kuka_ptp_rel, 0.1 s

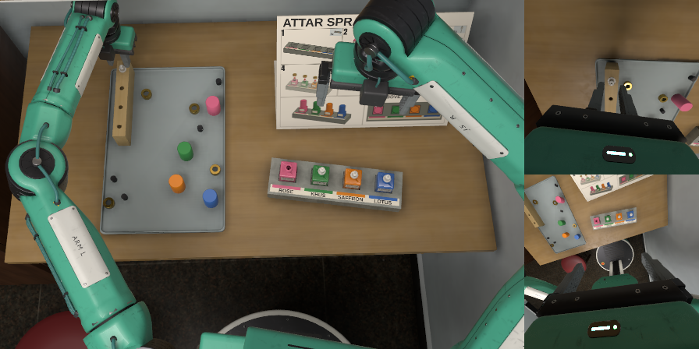R joints 143 15 -98 69 -42 112 -120, 490 -45 561, 0 1 -100, 0 -100 -1, 110. L joints 101 40 -113 48 107 -84 5, 757 472 111, -1 1 -100, -1 -100 -1, 28. Torso joints 523. Base. Camera 101 60 1344, 32 3 -95, 11 -99 0

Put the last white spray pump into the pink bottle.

L: PTP_REL {A1 -0.35, A2 -0.03, A3 0.07, A4 -0.09, A5 -0.07, A6 0.28, A7 -0.03}
